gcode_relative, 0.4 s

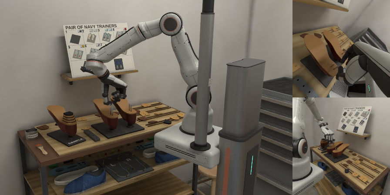R 509 144 180, 0 0 -100, 2 -100 0, 3, tips 24 49 155, 25 85 157, 9 62 104, -14 58 93, -31 57 83. Base. Camera -719 1252 717, 64 -72 -29, -75 -67 0

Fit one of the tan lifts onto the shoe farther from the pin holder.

G91 G1 X0.0 Y0.0 Z0.0 A0.0 B0.0 C0.0 S42.2
M100 (thumb) -0.1 -32.6 21.1
M100 (index) -0.8 37.0 21.2
M100 (middle) -1.9 22.3 47.6
M100 (little) 0.5 -1.1 0.8
